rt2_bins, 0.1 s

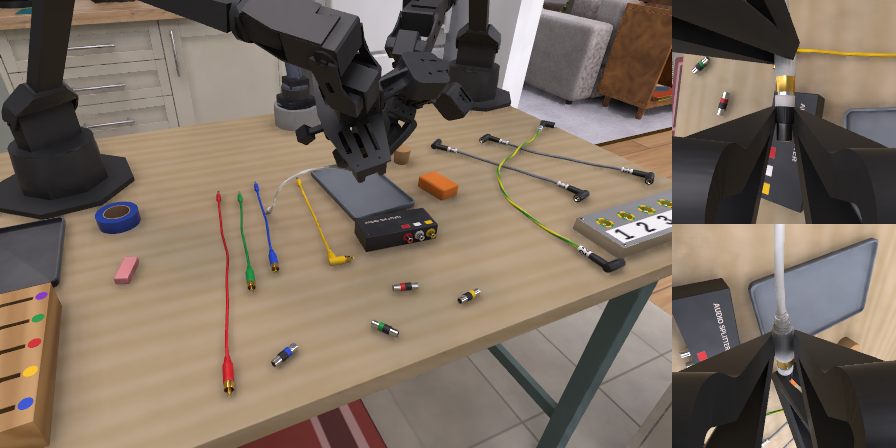R 426 -121 119, -40 37 -84, -87 12 47, 10. L 424 -80 110, 35 -53 -77, -89 9 -46, 9. Camera 871 -412 385, -71 42 -57, 51 86 1

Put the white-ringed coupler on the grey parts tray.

0 126 127 129 129 128 129 255 126 127 129 127 128 126 255
